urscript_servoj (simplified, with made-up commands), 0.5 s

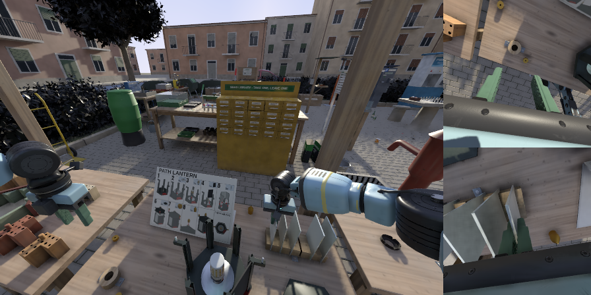R joints 100 28 -108 72 -89 69 -125, 565 -204 868, 0 -1 -100, 18 98 -1, 4. L joints 132 76 -114 109 96 -89 -150, 413 428 1050, 1 0 -100, -4 -100 0, 50. Torso joints 482. Base. Camera 150 3 1433, 88 3 -47, 4 -100 0
right: servoj([1.7513, 0.4826, -1.8865, 1.2496, -1.5472, 1.2069, -2.1780])
right: rq_move(247)
left: servoj([2.2966, 1.3186, -1.9914, 1.9058, 1.6791, -1.5463, -2.6176])
left: rq_move(138)
set_torso([0.482])
set_base([0.000, 0.000, 0.0000])

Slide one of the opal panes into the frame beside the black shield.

right: servoj([1.8156, 0.5051, -1.8791, 1.3014, -1.5202, 1.2556, -2.1747])
right: rq_move(255)
left: servoj([2.2988, 1.3200, -1.9903, 1.9072, 1.6793, -1.5479, -2.6174])
